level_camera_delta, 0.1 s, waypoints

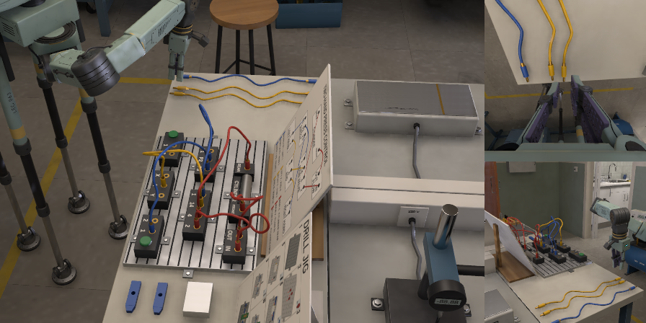R -218 1112 1601, -16 99 -3, -13 -5 -99, 20. Base. Camera 1199, -1 68 73, 100 2 0

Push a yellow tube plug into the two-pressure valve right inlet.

R515539502501499500500 B500500500
